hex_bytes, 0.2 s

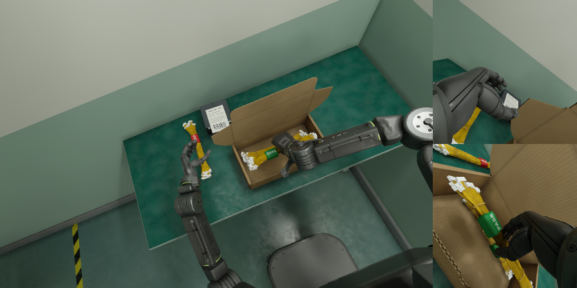R 113 910 354, 14 98 14, -61 -2 79, 27, tips 10 18 104, 17 60 106, 4 57 106, -10 51 102, -23 53 91. L -169 799 330, 59 22 78, 80 0 -60, 50, tips 13 -8 105, 18 -71 105, 3 -71 105, -11 -70 102, -23 -73 92. Base. Camera 1002, -13 91 39, 99 14 0

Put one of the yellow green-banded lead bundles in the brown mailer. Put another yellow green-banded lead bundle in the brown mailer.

85B7B6977800800800D9180080080080080080080080080080080080080080080080080080080080080060A800800800800800800800800800800800800800800800800800800
